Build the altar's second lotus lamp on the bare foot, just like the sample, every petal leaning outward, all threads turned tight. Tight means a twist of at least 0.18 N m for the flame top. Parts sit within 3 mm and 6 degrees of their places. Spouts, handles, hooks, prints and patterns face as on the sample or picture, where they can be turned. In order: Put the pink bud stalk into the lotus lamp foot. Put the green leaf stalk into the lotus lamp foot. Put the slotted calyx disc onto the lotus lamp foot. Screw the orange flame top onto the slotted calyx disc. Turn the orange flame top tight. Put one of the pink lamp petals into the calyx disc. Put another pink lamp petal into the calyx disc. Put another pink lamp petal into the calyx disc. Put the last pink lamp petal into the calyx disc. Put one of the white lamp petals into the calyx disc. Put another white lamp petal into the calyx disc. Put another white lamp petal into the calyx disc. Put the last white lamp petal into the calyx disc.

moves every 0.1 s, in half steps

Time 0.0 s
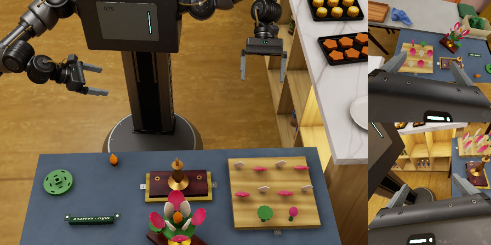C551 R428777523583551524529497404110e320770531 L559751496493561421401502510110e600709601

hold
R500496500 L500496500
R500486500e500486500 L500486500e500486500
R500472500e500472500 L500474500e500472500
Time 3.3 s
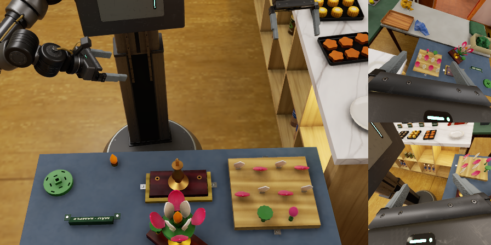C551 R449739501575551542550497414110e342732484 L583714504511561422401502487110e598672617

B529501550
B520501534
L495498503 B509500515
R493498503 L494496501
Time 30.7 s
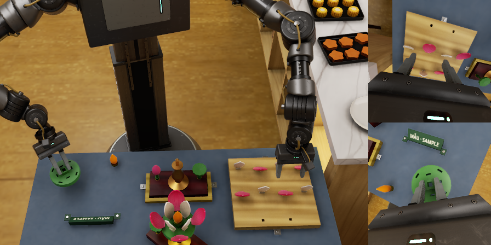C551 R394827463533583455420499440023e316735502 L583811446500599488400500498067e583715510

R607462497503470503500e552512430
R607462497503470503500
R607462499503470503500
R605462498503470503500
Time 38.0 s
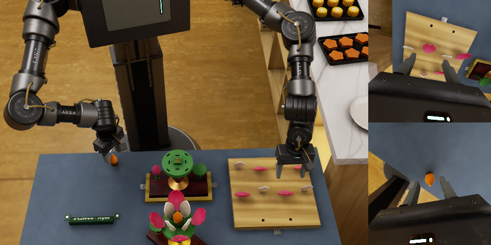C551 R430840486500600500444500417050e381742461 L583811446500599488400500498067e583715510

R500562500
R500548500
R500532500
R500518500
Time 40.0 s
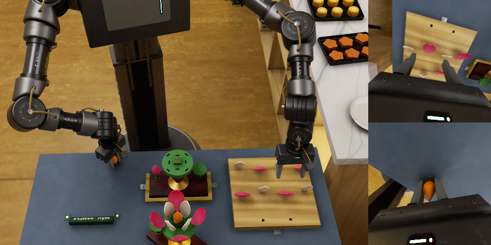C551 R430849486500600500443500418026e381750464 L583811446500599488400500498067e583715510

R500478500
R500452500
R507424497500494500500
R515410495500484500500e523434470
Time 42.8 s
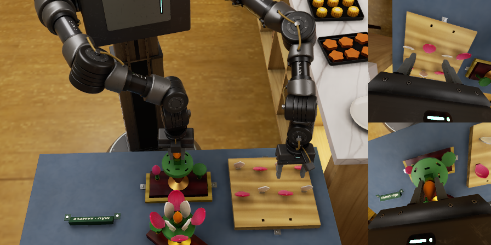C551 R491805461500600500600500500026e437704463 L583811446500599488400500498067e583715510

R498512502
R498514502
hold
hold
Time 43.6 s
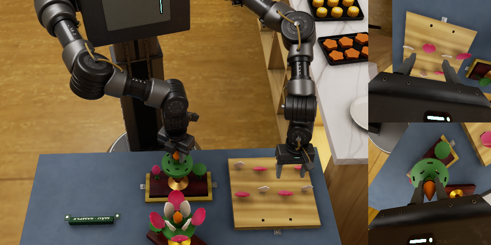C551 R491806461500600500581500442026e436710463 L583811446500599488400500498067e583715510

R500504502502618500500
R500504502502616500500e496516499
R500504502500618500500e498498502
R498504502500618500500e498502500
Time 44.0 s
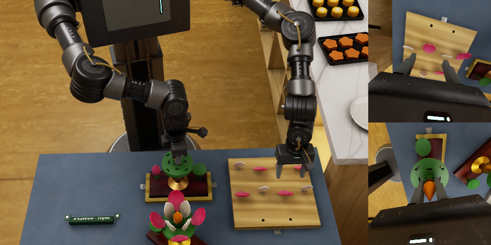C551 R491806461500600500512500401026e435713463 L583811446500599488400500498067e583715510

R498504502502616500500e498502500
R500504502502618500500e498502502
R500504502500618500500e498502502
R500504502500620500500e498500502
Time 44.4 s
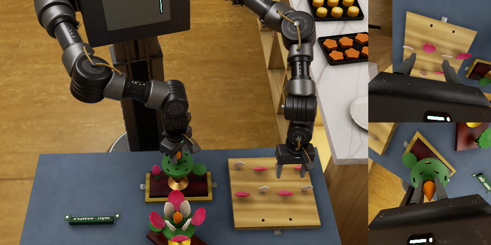C551 R491806461500600500435500424026e435713463 L583811446500599488400500498067e583715510

R500504502502616500500e500504500
R500504502500618500500e500504500
R500504502500618500500e498508500
R500504502500618498500e498504498
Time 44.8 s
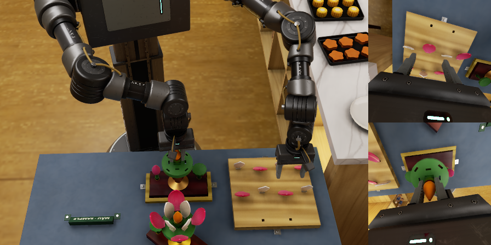C551 R491806461500600500401500487026e435713463 L583811446500599488400500498067e583715510

R500504502500616500500e496500501
R500504502500618500500e500506500
R500504502500618500500e500504500
R500504502500620500500e500502500
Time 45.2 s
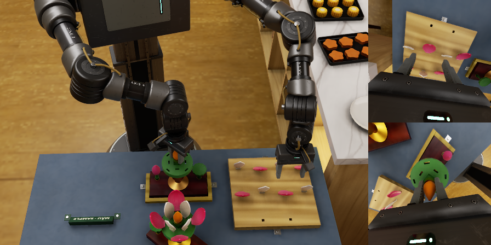C551 R491806461500600500431500572026e435713463 L583811446500599488400500498067e583715510

R500504502500618500500e502500500
R500504502500618500500e500504500
R500504502500618500500e500506500
R500504502500618500500e500504500
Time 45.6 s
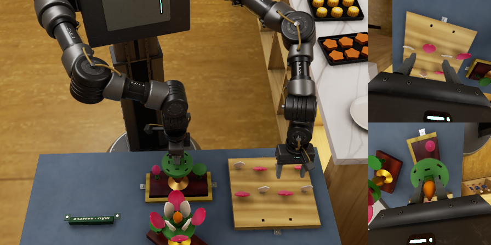C551 R491806461500600500507500600026e435713463 L583811446500599488400500498067e583715510

R500504502500618500500e500502500
R500504502500618500500e500502500
R500504502500616500500
R500504502500610500500
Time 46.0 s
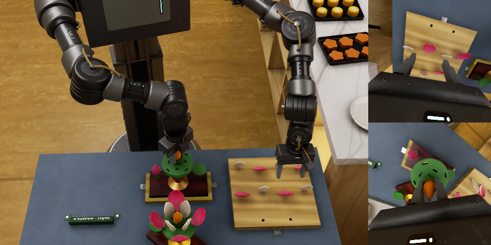C551 R491807461500600500578500563026e435714462 L583811446500599488400500498067e583715510

R500504500500572500500
Re502504500
hold
hold
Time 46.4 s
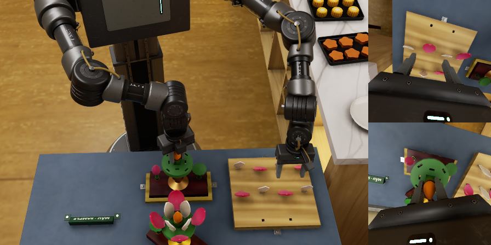C551 R491807461500600500590500544026e434716462 L583811446500599488400500498067e583715510

R500504500500500500510
R500504500500500500509
hold
hold
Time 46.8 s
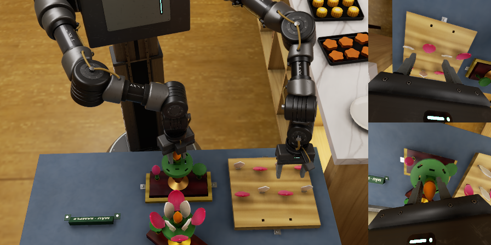C551 R491807461500600500590500544035e434716463 L583811446500599488400500498067e583715510

R500500500500494500500
R500498500500454500500
R500498500500412500500
R498498500500388500500
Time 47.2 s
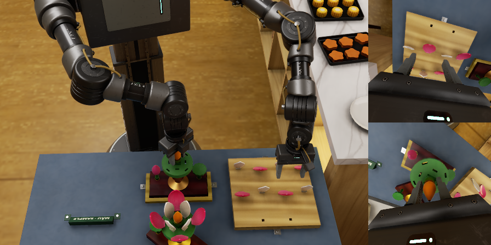C551 R491807461500600500564500577035e435715463 L583811446500599488400500498067e583715510

R500500502500384500500e507468504
R500500500500384498500
R500500500500382500500
R500498500500384500500e515464505
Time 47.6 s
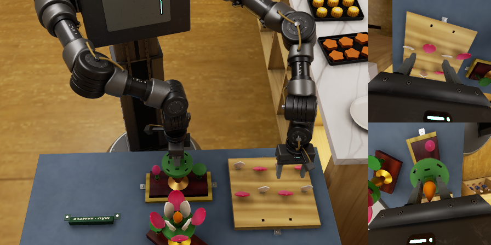C551 R491807461500600500487500599035e437709463 L583811446500599488400500498067e583715510

R500498502500384500500
R500498502500384500500
R500500502500384500500e507482504
R498498498500382498500e498494500
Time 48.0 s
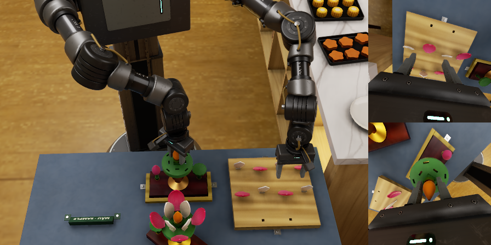C551 R491807461500600500418500557035e440702465 L583811446500599488400500498067e583715510

R498500500500382498500e495502497
R500500500500384500500e502498500
R500500500498384500500e500502500
R500500500498384500500e497504497
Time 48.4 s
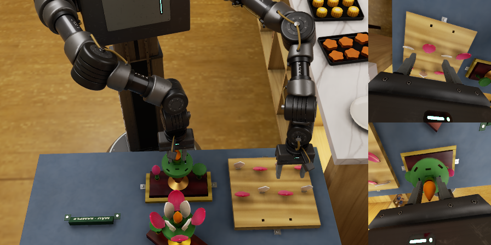C551 R491807461500600500403500477035e439703465 L583811446500599488400500498067e583715510

R500500502500384500500e500502500
R500498500500384500500e498498498
R500500500500384500500e498500498
R498498500500382500500e500496500
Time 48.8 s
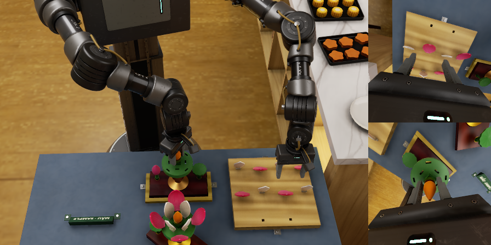C551 R491807461500600500451500413035e439703465 L583811446500599488400500498067e583715510

R500500500500382500500e498496498
R500500500500384498500e498500500
R500500502500384500500e497504497
R500498500500384500500
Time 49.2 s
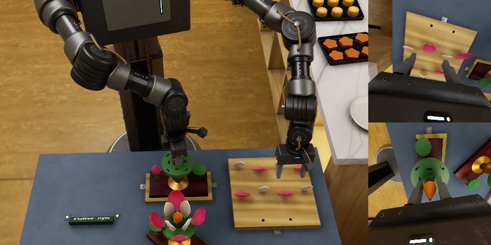C551 R491807461500600500522500402035e439703465 L583811446500599488400500498067e583715510

R500500500500384500500e498498498
R500498500500384500500e495502495
R500500502500384500497
R500500500500384500500
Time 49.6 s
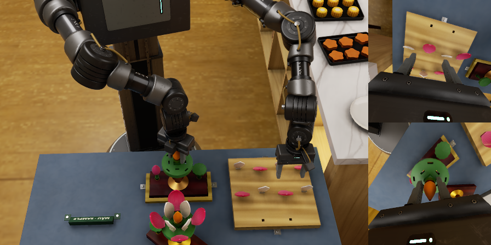C551 R491807461500600500591500459035e440702465 L583811446500599488400500498067e583715510

R500500500500392500500e512478509
R500498500500428500500
hold
hold
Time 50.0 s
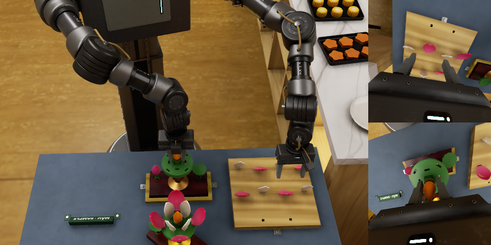C551 R491806461500600500600500501032e441699466 L583811446500599488400500498067e583715510

R498500500500500500489
hold
hold
hold
R500500500500502500494
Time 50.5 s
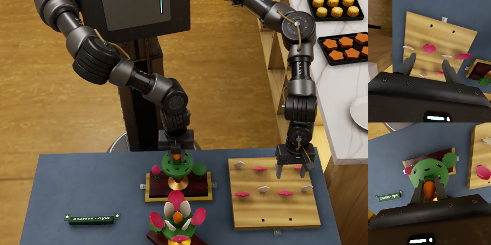C551 R491806461500600500600500501026e441699466 L583811446500599488400500498067e583715510

hold
hold
R500500500500546500500
R500500500500592500500
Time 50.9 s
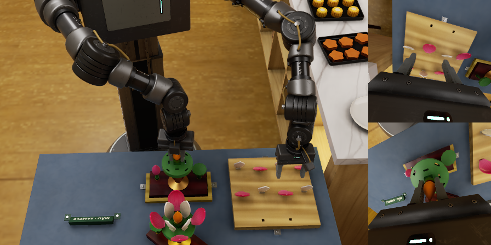C551 R491806461500600500599500489026e441700466 L583811446500599488400500498067e583715510

R500500500500614500500
R498500500500616500500
R498500502500616500500
R498500502500616500500
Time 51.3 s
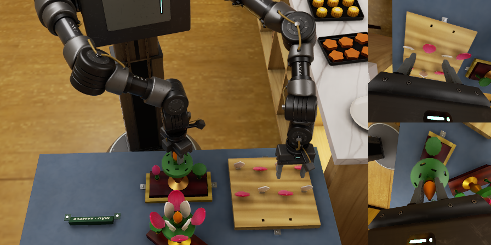C551 R491807461500600500551500414026e438706464 L583811446500599488400500498067e583715510

R500500502500618500500
R500500502500618500500
R498500502500618500500
R498500502500616500500e492512498
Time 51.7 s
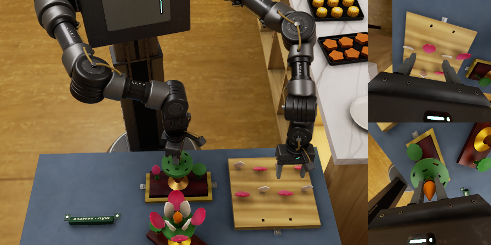C551 R491807461500600500470500404026e435713463 L583811446500599488400500498067e583715510

R500500502500616500500e500504500
R500500502500618500500e502502500
R500500502500616500500e502502500
R500500502500616500500e502496500
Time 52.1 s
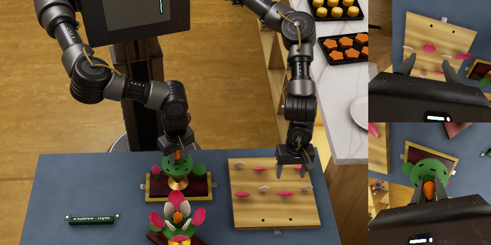C551 R491807461500600500410500457026e435713463 L583811446500599488400500498067e583715510

R499500504500616500500e500496500
R499500504500618500500e500498500
R499500504502616500500e500502500
R500500502502618500500e502500500
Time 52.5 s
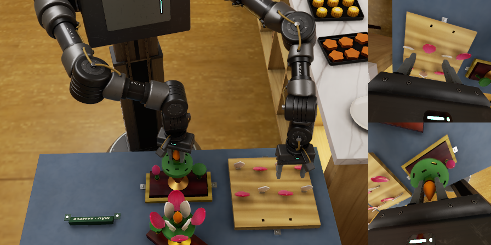C551 R491807461500600500408500538026e435713463 L583811446500599488400500498067e583715510

R500500502502616500500e500502500
R502500502500616500500e498500502
R502500502500616500500e498498502
R502500502502618500500e502504500
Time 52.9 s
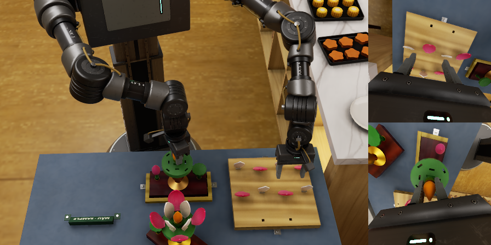C551 R490807461500600500457500590026e435713463 L583811446500599488400500498067e583715510

R502500502502616500500e502502500
R502500502502616500500e502500500
R502500502502616500500e502496500
R502500502502618500500
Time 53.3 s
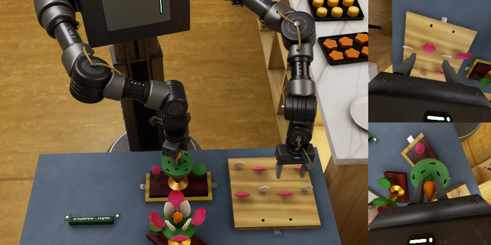C551 R490807461500600500547500588026e435713463 L583811446500599488400500498067e583715510

R502500502502616500500e500508500
R502500500502610500500
R500500500500572500500
hold
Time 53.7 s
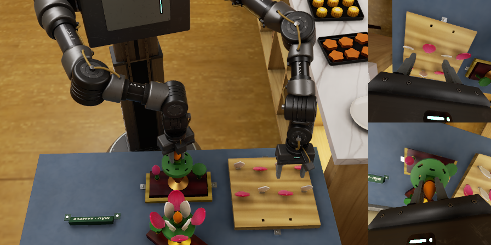C551 R490807461500600500590500544026e435715463 L583811446500599488400500498067e583715510

hold
hold
R500500500500500500510
R500500500500500500509
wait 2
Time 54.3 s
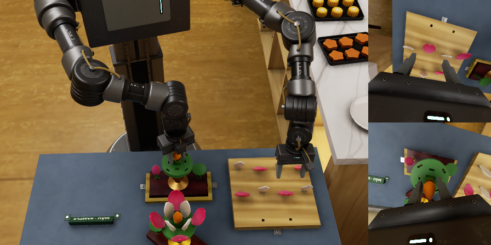C551 R491807461500600500590500544035e434716463 L583811446500599488400500498067e583715510

hold
hold
R500500500500476498500e502486498
R500500500500432498500
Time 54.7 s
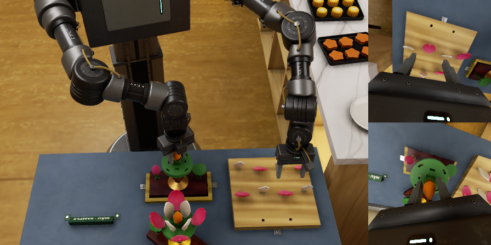C551 R491807461500600500587500549035e435715462 L583811446500599488400500498067e583715510

R500498500500396500500
R500498502500384500500
R500498502500384500500
R500500500500384500500e515466505
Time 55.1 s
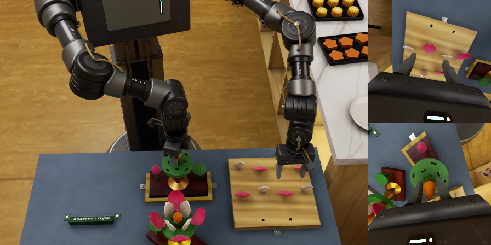C551 R491807461500600500518500598035e436709463 L583811446500599488400500498067e583715510

R500500500500382500500
R500498500500382500500
R500500502500384500500
R500500502500384500500e504488501
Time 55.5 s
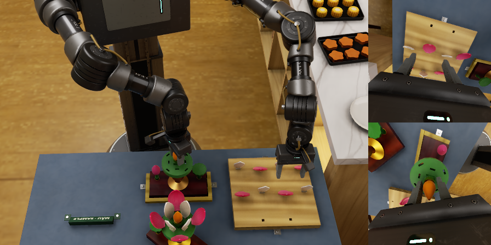C551 R491807461500600500439500579035e439703465 L583811446500599488400500498067e583715510

R498498500500386498500e498496500
R498500500500384498500e495502497
R498500498498384500500e500500500
R500500500498384500500e500502500
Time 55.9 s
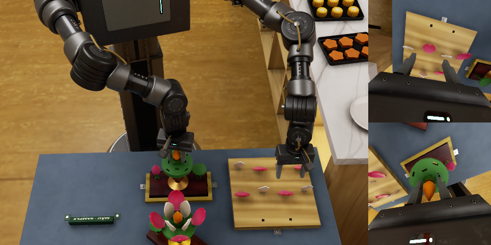C551 R490807461500600500400500509035e439703465 L583811446500599488400500498067e583715510

R502498500500382500500e502498500
R500500502500382500500e498498498
R500500502500384500500e498498498
R498500500500386500500e500500500
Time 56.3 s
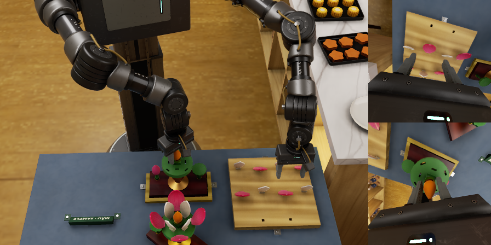C551 R491807461500600500427500432035e439703465 L583811446500599488400500498067e583715510

R500500500500382500500e498500498
R500500500500384498500e498500500
R500500500500382498500e498500500
R500500500500384500500e498502498
